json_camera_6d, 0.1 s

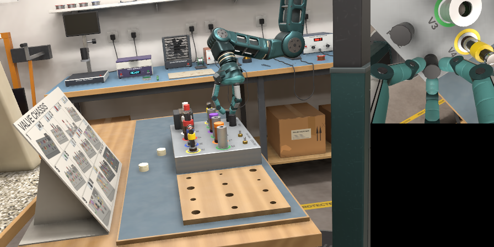R 149 -46 1452, 1 97 24, -48 -21 85, 21, tips 0 -19 153, 16 9 153, -16 9 152. Base. Camera 452, -10 -96 -26
{"arm": {"position": [0.149, -0.046, 1.452], "rotation": [-0.879, 0.120, -0.461, -0.477, -0.208, 0.854], "gripper": 0.021, "thumb": [0.000, -0.019, 0.153], "index": [0.016, 0.009, 0.153], "middle": [-0.016, 0.009, 0.152]}, "base": [0.000, 0.000, 0.000]}

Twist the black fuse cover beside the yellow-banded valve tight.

{"arm": {"position": [0.149, -0.046, 1.452], "rotation": [-0.975, 0.068, -0.213, -0.223, -0.232, 0.947], "gripper": 0.006, "thumb": [0.000, -0.016, 0.151], "index": [0.012, 0.007, 0.151], "middle": [-0.013, 0.007, 0.150]}, "base": [0.000, 0.000, -0.001]}
